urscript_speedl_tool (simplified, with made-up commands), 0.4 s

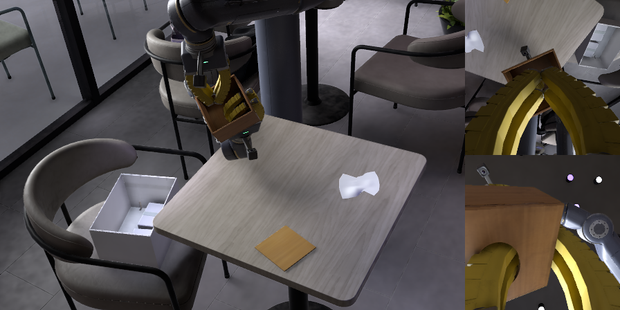R -40 782 1218, 20 -89 -40, 91 2 41, 2. L -113 716 1126, 5 98 17, -100 6 -3, 0. Camera 1096, -6 62 78, 99 10 0

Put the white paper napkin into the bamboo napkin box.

right: speedl(in_tool([0.000, 0.000, 0.000, 0.00, 0.00, 0.00]), a=5)
right: rq_move(255)
left: speedl(in_tool([0.002, -0.017, 0.001, -0.01, 0.02, 0.04]), a=5)
left: rq_move(162)
